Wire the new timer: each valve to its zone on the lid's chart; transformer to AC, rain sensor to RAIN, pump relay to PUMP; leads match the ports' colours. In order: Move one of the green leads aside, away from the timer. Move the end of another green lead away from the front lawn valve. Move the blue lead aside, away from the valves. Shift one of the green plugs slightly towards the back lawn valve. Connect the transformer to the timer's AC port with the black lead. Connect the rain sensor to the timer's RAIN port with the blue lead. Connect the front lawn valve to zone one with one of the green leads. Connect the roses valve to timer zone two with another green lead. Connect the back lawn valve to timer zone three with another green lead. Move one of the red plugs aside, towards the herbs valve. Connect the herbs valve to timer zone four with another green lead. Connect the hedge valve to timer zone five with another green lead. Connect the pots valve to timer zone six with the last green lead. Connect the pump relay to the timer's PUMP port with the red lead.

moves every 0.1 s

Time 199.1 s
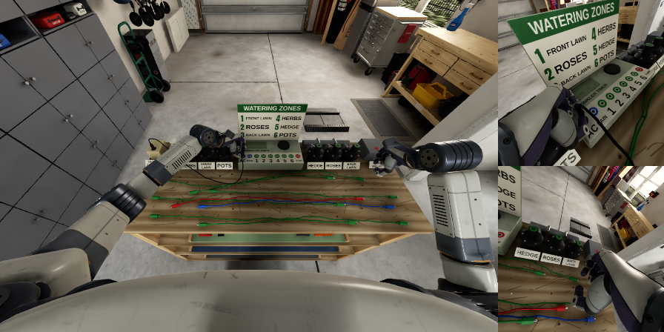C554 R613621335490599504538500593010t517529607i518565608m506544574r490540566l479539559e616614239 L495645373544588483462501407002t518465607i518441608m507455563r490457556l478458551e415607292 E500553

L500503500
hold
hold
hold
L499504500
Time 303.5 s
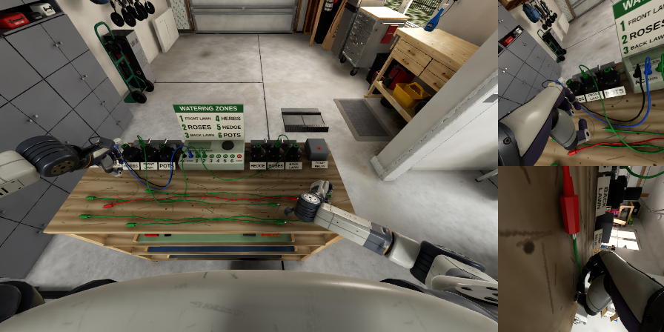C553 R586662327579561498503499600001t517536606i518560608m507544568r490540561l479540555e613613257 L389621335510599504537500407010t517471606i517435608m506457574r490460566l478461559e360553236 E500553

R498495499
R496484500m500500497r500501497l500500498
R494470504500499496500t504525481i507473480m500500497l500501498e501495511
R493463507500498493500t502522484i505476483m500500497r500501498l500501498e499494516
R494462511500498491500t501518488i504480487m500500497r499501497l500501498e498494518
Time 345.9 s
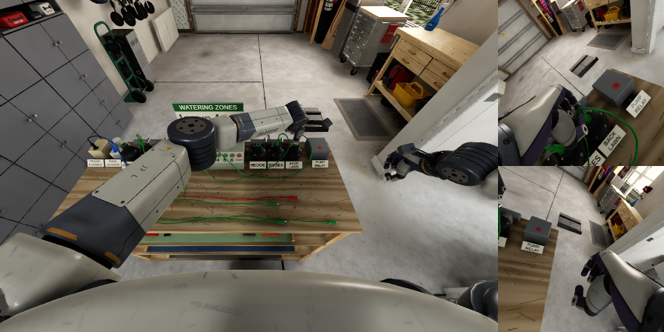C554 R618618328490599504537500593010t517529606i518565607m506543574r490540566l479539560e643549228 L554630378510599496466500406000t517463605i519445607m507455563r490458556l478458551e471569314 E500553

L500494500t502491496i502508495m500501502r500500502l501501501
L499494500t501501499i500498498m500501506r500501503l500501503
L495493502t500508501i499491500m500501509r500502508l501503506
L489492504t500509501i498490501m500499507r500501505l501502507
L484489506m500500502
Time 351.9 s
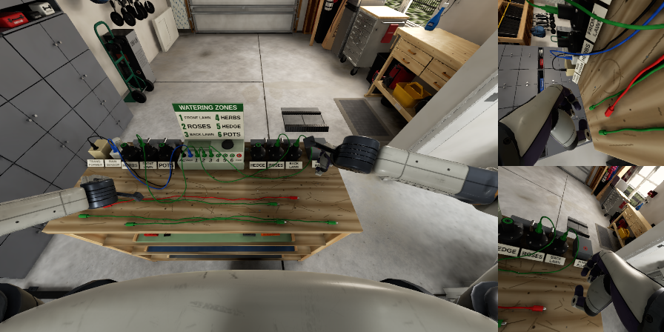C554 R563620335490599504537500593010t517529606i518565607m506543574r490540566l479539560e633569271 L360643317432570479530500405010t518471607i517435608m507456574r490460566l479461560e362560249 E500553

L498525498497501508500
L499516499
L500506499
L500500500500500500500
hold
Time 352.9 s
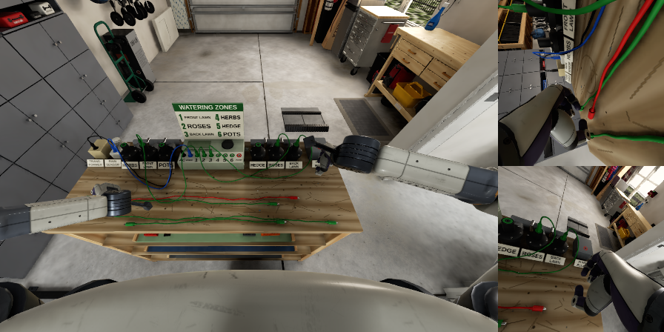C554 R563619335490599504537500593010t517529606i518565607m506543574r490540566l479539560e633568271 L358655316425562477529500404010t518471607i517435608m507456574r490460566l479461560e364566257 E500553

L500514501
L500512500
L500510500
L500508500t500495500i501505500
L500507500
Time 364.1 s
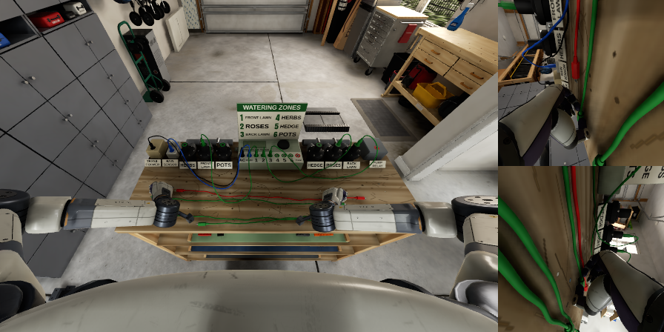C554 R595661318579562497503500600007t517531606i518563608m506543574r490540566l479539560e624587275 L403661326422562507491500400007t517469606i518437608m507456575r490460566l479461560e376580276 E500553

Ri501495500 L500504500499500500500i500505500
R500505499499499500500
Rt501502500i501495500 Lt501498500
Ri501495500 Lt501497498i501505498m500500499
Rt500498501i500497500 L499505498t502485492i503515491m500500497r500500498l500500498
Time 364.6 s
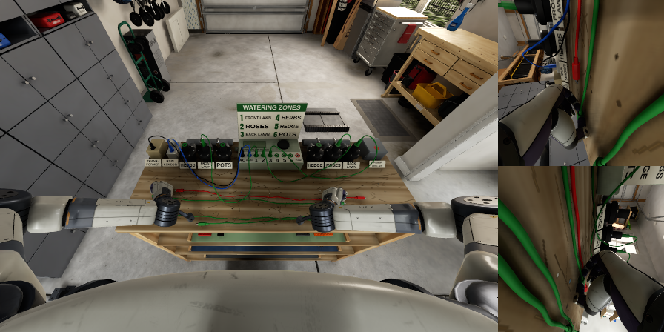C553 R595661319579562499503498600003t517534606i518561608m506543574r490540566l479539560e624587275 L404661327422562508491501400003t517466606i518440608m507456574r490460566l479461560e376580276 E500553

Rt501509495i502488494m500500499r500500499l500500499 Lt504476483i506524482r500500497l501500497
Rt503521487i505479486m500500497r500500497l500500497 Lt504473481i506526479m500500497
Rt505528480i507473478 Li505527479m500500497r500500497l501499497
Rm500500497r500500497l501500497 Lm500500497r500500497
Rm500500497r500500497l501501498 Lm500500497l500500498
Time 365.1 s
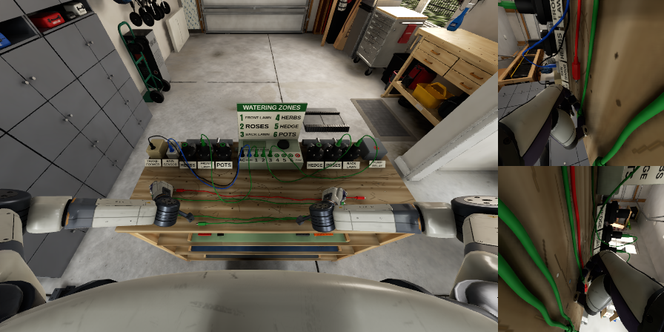C553 R595661319579562499503498600001t517536606i518561608m506543571r490540563l479539557e624587276 L403661327422562508491501400001t517464606i518439608m507456569r490460562l479460556e376580276 E500553

R501504498t505527480i507472478m500500497r500500497l501501498 L500503498t505474480m500500497r500500497l500500498
R501499497m500500497r500500497l500500498 L500498496
R501493496m500500497r500500497l500500498 L501491492499499501500i507528478m500500497r500499497l500499498
R503486491 L502484484500497501500
R503482486500499500500t503524482i506474481m500500497r500501497l500501498 L504481475500496500500t503477483i505525481m500500497r500499498l500499498
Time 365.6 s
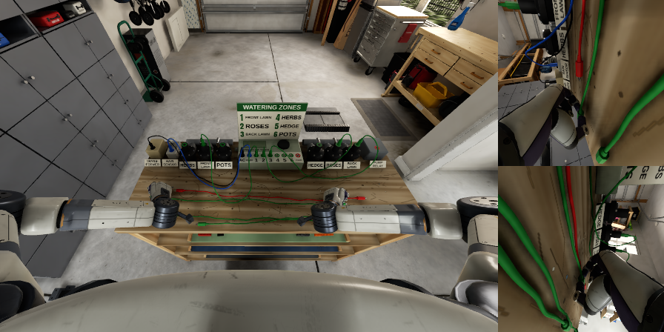C554 R596658316579562498503500600001t518536606i518561608m506543566r491540559l479540553e626585273 L404658323421562506492500400001t518464606i518440608m507456565r490459558l479459553e375579274 E500553

R504482481500498500500t503521486i505477485m500500497l500501498 L505483469500495500500t502480486i505522485m500500497r500499497l500499498
R504484480t502517489i504480488r499501497 L505486469500495500500t501484490i504519489
R504486484500499500500t501513492i503484491m500500497l500501498 L504488475t501484489i504519488m500499498r499499498l500499498
R502488489m500501498r499501499 L502488482t502481486i505521485r499498499l500499499e497496496
R501493494 L501492491500499500500t501484489i504517488m500499499
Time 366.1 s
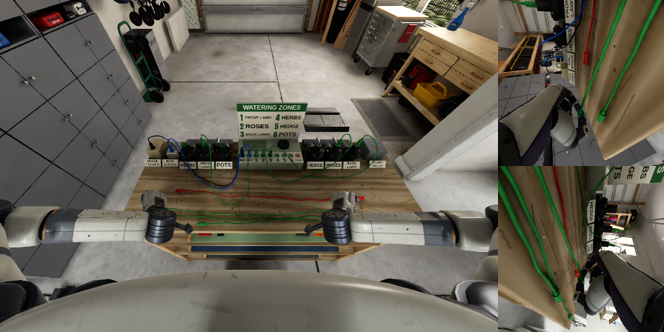C554 R597650308578562500500500600001t518536606i519560609m507544562r490541555l478542550e631581267 L406650309422562501498500400002t518465606i518441608m507455562r490458555l478458550e372578270 E500553

R501497498 Lt500487492i503514491m500499500
Rm500501501r500502500
L500501500m500500501r500500501l500501501
hold
hold
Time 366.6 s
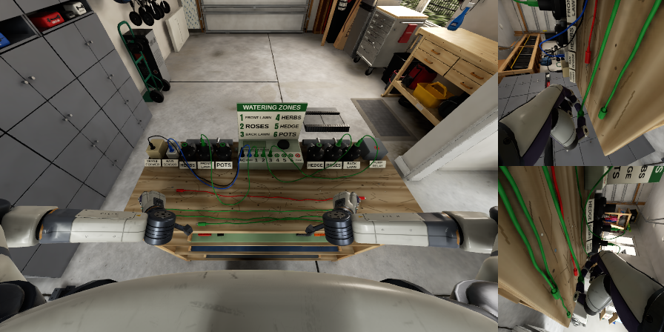C554 R597650308578562500500500600002t518536606i519560609m506545563r490543555l478542550e631580267 L406650308422562501499500400002t517465606i519441608m507455562r490457556l478458551e372578270 E500553

hold
L500500500
hold
hold
hold
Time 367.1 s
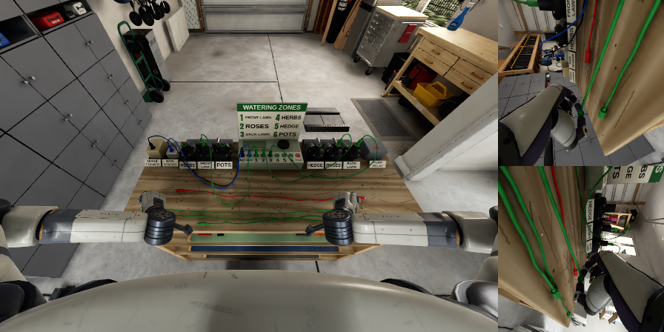C554 R597650308578562500500500600002t518536606i519560609m506545563r490543555l478542550e631580267 L406650308422562501499500400002t517465606i519441608m507455562r490457556l478458551e372578270 E500553

hold
hold
hold
hold
hold
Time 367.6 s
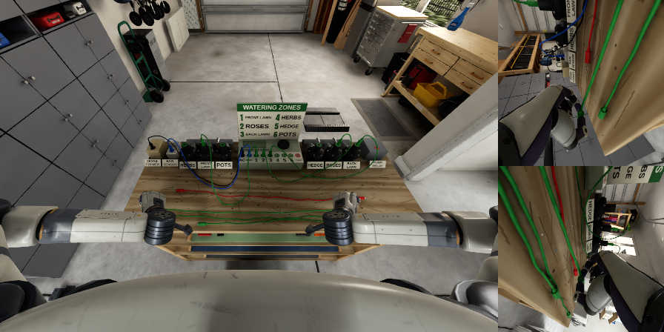C554 R597650308578562500500500600002t518536606i519560609m506545563r490543555l478542550e631580267 L406650308422562501499500400002t517465606i519441608m507455562r490457556l478458551e372578270 E500553

hold
hold
Lt502488493l501500500
hold
hold
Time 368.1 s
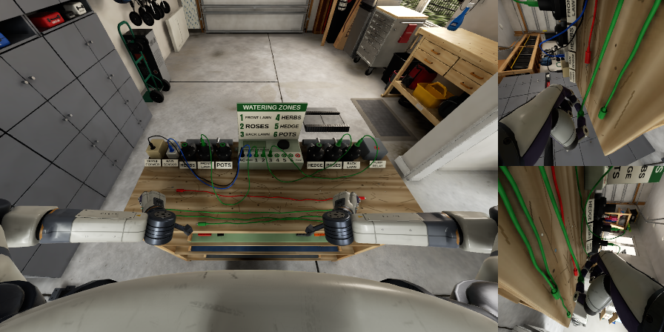C554 R597650308578562500500500600002t518536606i519560609m506545563r490543555l478542550e631580267 L406650308422562501499500400002t517465606i519441608m507455562r490457556l478458551e372578270 E500553

hold
Rt503514492l500500501
hold
R497496501 L503496501
R490486503e497498509 L510487502
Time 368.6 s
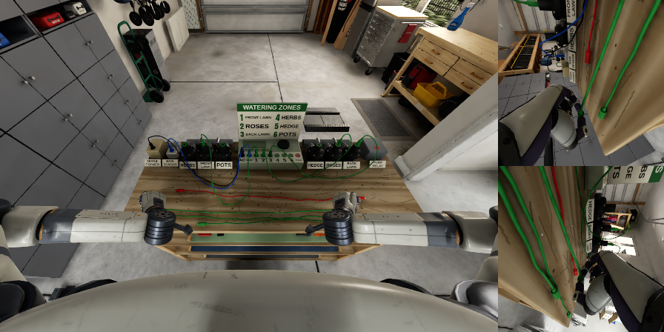C554 R597649308579562500500500600002t519535606i519560609m506545563r490543556l478542551e631580267 L406649309422562501499500400002t517465606i519441608m507455562r490457556l478458551e372578270 E500553

R485475507500500501500e497494512 L513476505
R486466512501501503500 L511468509501498497500
R488462516502502508500 L507465513503496493500
R490465519504504513500 L504469513505495489500
R491469521506505517500 L501472514507494486500
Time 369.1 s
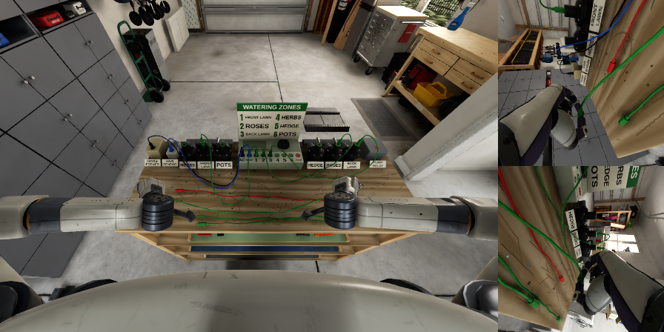C554 R590633314571570500503497600002t519535606i519560609m506545563r490543556l478542551e632574270 L411634313427569500504504400002t517465606i519441608m507455562r490457556l478458551e371573271 E500553

R492473522506506518500 L498475516508493485500
R492476523506506518500 L497477518508492484500
R492478525506505518500 L496479520508492484500
R490480526506505518500 L497480521508492484500
R485482526506505518500e500491504 L499481521508493485500e495486493
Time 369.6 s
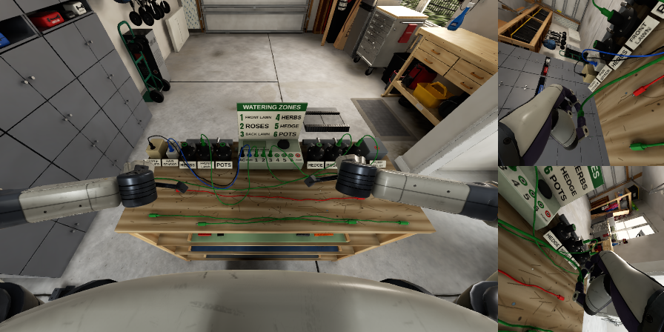C554 R585623325549587502514490599002t519535606i519560609m506545563r490543556l478542551e634568267 L411624322447585502518513403002t517465606i519441608m507455562r490457556l478458551e366566264 E500553

R481484525506506519500 L503482522508493485500
R478486525506506518500 L505484523508493484500
R476487526507505518500 L507486524508493484500
R475489525507505518500 L508487525508493484500
R475491525506505519500 L508489525508493484500t503487494
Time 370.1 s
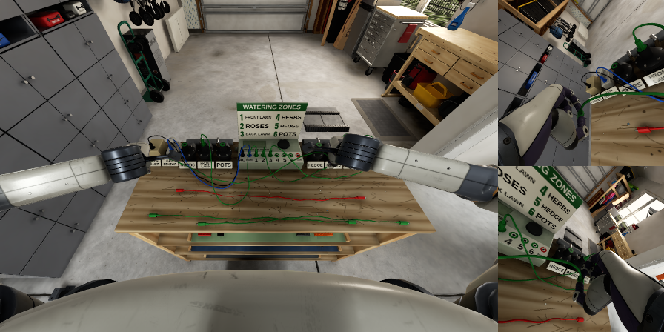C554 R572615340516598510529486595002t519535606i519560609m506545563r490543556l478542551e632567273 L415616335474596510537520409002t517465606i519441608m507455562r490457556l478458551e366562263 E500553

R474493524506505519500 L508490525508493485500
R473493524506506518500 L509492526508492485500
R472495523506506518500e490506514 L509494526507492484500
R471497524506505518500 L510496527508493484500
R471499523506505518500 L509497527508493485500
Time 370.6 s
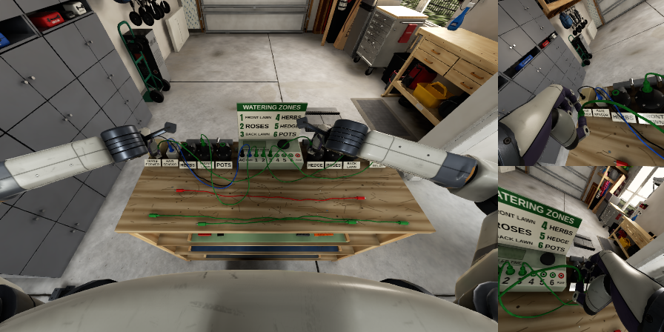C554 R558612351488597519541488590002t519535606i519560609m506545563r490543556l478542551e627571280 L420612347497598520552519417002t518466606i519441608m507455562r490457556l478458551e368563267 E500553

R471501522506505518500 L510500526508493484500
R472503522506506518500 L510502527508493484500
R472508522506506518500 L510505527508493484500
R473512522507506519500 L509507527508493485500e507507511
R475521521506505517500t502516491i502484490 L508510525508492485500
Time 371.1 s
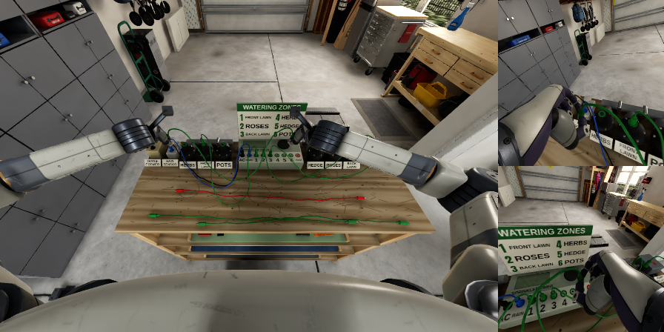C554 R543614364461587531553494585002t519535606i519559609m506545563r490543556l478542551e620581285 L426613362520592534567513427002t518466606i519441608m507455562r490457556l478458551e371567272 E500553

R478532520504503512500e483523506 L508512524508492484500
R483539517503502507500t502518488i503481487e483522505 L507516523508493485500t501487493
R490541512t503521486i504479485e486520502 L505520523507494487500
R496537506t503524483i504477482 L504521521505496490500t502484491i503516489
R500529503t503526480i506475480 L503519517t502481488i503519486
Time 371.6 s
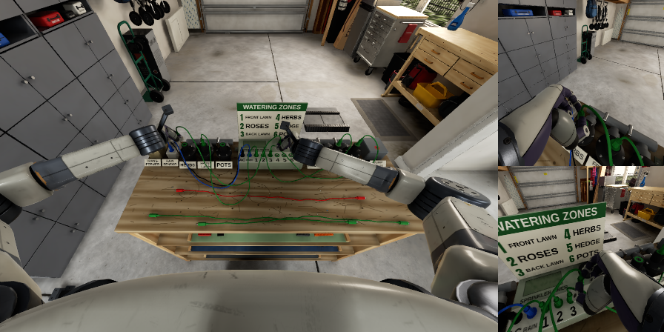C554 R534632373449578538557498582002t520535607i518559608m506545563r490543556l478542551e612591287 L430622376538578549578502437003t518466606i519441608m507455562r490457556l478458551e375574276 E500553

R500520501t502524483i506476483m500500499 L502514511t502484491i503516489
R500510500t501520487i504479487m500501498r500501498l500501499 L500507505t501487493i503514491
Rt500516490i503483490
Rt500515491i503484491r500500499l500500499 L499500500500499500500
Rm500499501r500500501l501499500
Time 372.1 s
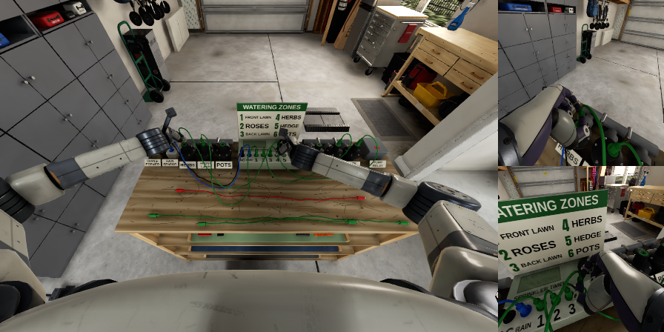C554 R533637373449577538557498582002t519535607i520559609m506546561r490544554l477543550e611594286 L430625379538578550578502437003t518466606i519441608m507455562r490457556l478458551e376576278 E500553

hold
hold
R500507499500500501500 L501506499
R500512498 L501512498501500500500
R500513499500500501500 L500513498
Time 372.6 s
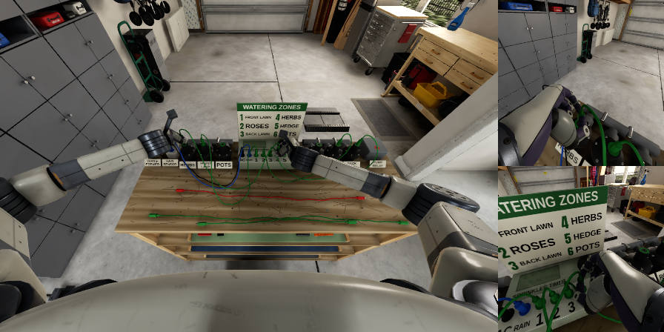C554 R533640372449577538557498582001t517536607i520559609m507545562r490544555l478542550e611595285 L431628379538577551578502438003t518466606i519441608m507455562r490457556l478458551e377578278 E500553

R500508501 L499509500
R501506501 L499505501
R501504501 L499504501
R501503502 L499503501
R501504502t502517490i502482488r500499500l500500501 L499504501
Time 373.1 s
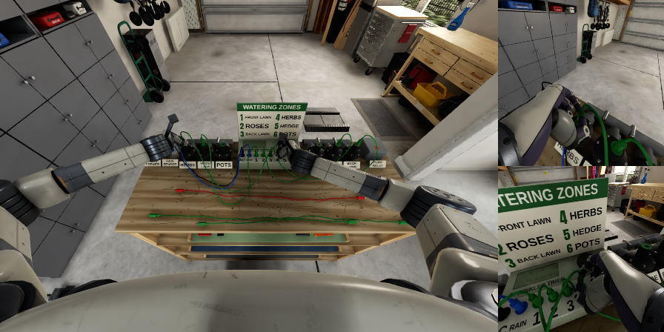C554 R534642373448577538557498582002t517535607i520559609m507545562r490544555l478542550e610596285 L430630379538577551578502438003t518466606i519441608m507455562r490457556l478458551e377579278 E500553

R500505502t503520488i503480486 L500505502t501485492i503514492
R500506501t503522485i504478483 L500506502
R500506501t503525483i505475481 Lt502482490i504517490
Rt504528479i507473478 L500505500t502479487i505520487
Rt504530476i507472475 Lt502476484i505522485
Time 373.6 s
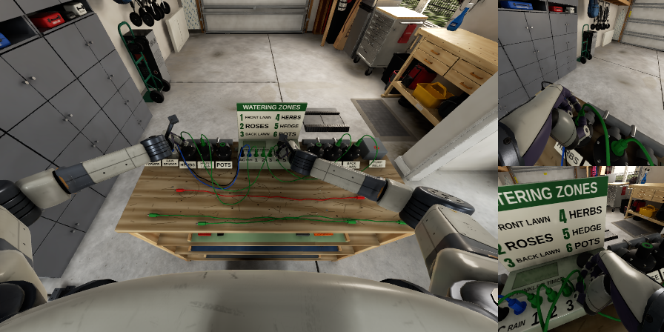C553 R534643373448576538557498582002t518535607i518559609m507545562r490543556l478542551e610597285 L430631379538577551578503438003t518466606i518441608m507455562r490457556l478458551e377579279 E500553

Lt503474481i506524482
Lt503472479i506526480
R500504501t503529477 Lt504470477i507527478
hold
hold
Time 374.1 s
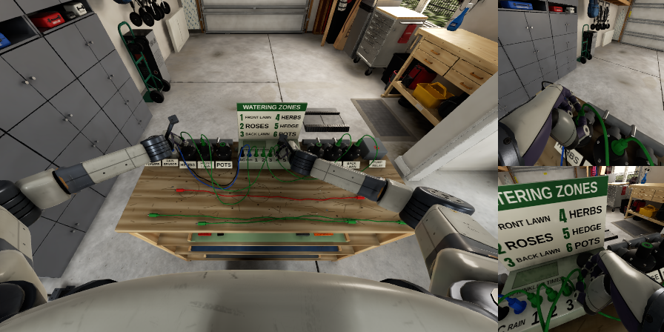C553 R534643373448576538557498582001t519536606i518560609m507545562r490543556l478542551e610597285 L430631379538577551578503438002t519465607i518441608m507455562r490457556l478458551e377579279 E500553

hold
hold
hold
R500503502 L500504502
R500502502 L500502502
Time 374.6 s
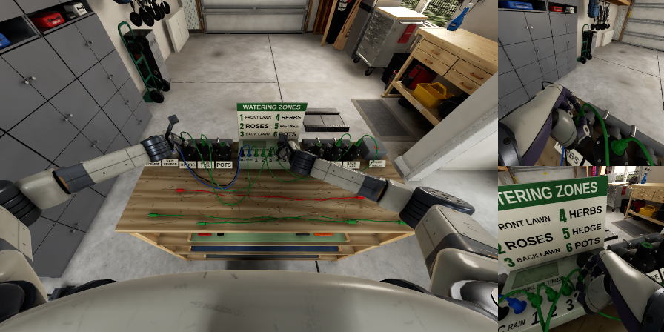C553 R534643373448576538557498582001t519536606i518560609m507545562r490543556l478542551e610597285 L430631379538577551578503438002t519465607i518441608m507455562r490457556l478458551e377579279 E500553

R500501502
hold
hold
R500502501
hold
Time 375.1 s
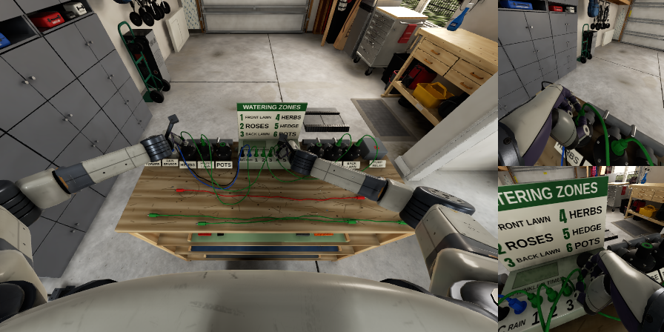C553 R534643373448577538557498582001t519536606i518560609m507545562r490543556l478542551e610597285 L430631379538577551578502438002t519465607i518441608m507455562r490457556l478458551e377579278 E500553

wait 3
L500503501
R500506501e499499501 L499506500
R500509501e499500501 L499509499
R500510501 L499511500
R500511501 L500512500
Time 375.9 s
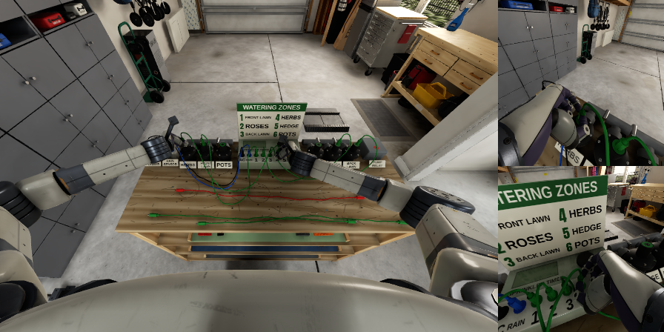C553 R534644374448576538557498582001t519537606i518560609m507545562r490543556l478542551e610597286 L430632379538577552578503438002t520465607i518441608m507455562r490457556l478458551e377580279 E500553

hold
Rt503528478i507470476m500500501 L500510502i507528478
R500507502t502521485i505476483m500499503r500499502l501500501 L500508502t501477485i505522485m500501503r500501502l500501501
R500505502t500507496i502490494m500498507r500499504l501498505 L500506502t499492496i502509495m500502507r500501504l501502505e500497502
Rt498496501i499501499m500500508r500498508l501498507 Lt498503501i500497500m500500508r500504507l500501505
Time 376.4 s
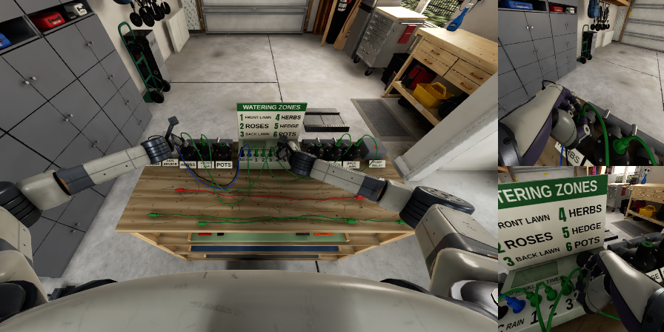C553 R534644373448576538557498582001t520536606i518560609m507544565r490542558l478541552e610597286 L430632379538577552578503438001t520465607i518441608m507456565r490458558l478459552e377579279 E500553

Rt498494501i499503499m500501507r500499505l501498506 L500505502498500501500t498505501i499495500m500500509r500502508l501501507
R499502501495501495500t498494501i499504500m500500506l500499504 L501502501493500505500t498505501r500501505
R499497501492501490500t498495501m500500502r500500502l500500502 L501495502487500509500t499504499r500499503l501501503
R499494501490500487500m500500502 L501492501484500511500t500501499r500500501
R499496501490500486500i500499500m500500501r500500502 L500492501483499512500i500501500
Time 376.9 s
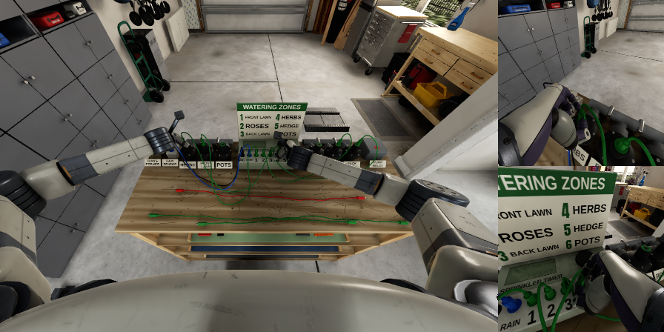C554 R534644373457585531558499582010t517529607i518564608m507544573r490541564l478539559e607594289 L430632378529587539578501438009t517470606i518436608m507456574r490460566l479461559e380577283 E500553

R498494502490500486500i500499500 L501492502483500513500t500499500i500501500
R499494502490500486500r500499501 L501492503483500513500
R499493502490500486500t500501500r500499501e484486520 L501491502483500512500
R499494501490500486500t501501499 L502491501484499511500
R499493501490500486500t501502499 L501494501490500508500
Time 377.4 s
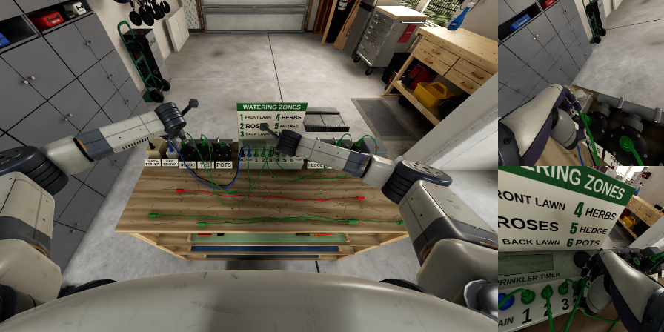C554 R534642373478596517558499582009t516529607i518563608m507544574r490540566l478539559e599588299 L429628378511598514578500438008t517469606i518437608m507456574r490460566l479461559e389572295 E500553

R499494501490500488500
R498495501494500492500t501501500 L499500500
Rt501501500
hold
Rt501501500
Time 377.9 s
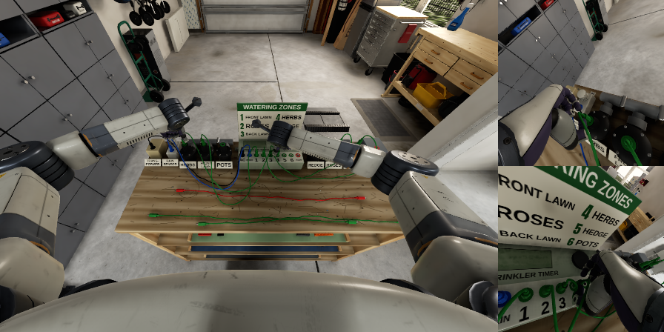C554 R535640373492600506558500582008t517531606i518563608m507544574r490540566l478539559e594586304 L429627378506599508578500438008t517469606i518437608m507456574r490460566l479461559e391571296 E500553

hold
R500500500t501501500
L499501500
L499502500
hold
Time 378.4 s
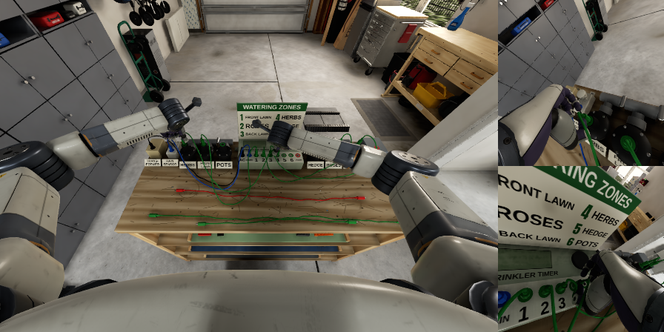C554 R535640373492599506558500582007t518531607i518563608m507544574r490540566l478539559e594586303 L429627378506599508578500438008t517469606i518437608m507456574r490460566l479461559e390571296 E500553

hold
hold
Rt501500500 L502500502
R501499499t501504500i501495500 L503499503500499500500t500496500i501505500
Rt500504500 L503499503
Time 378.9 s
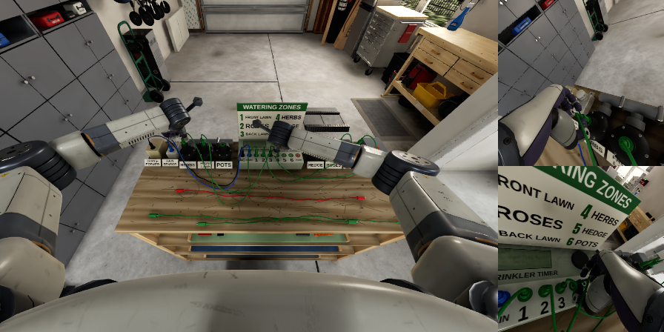C554 R535640372492599506558500582004t518533607i518561608m507544574r490540566l478539559e594586303 L430627379506599508579500439005t517467607i518439608m507456574r490460566l479461559e391571297 E500553

Rt500504500i501495500 Lt500496500i500505500
Ri500497500 Li500503500
Rt500502500 Lt500498500
Lt500498500
Rt500500499i500497499 Lt500500499i500503499
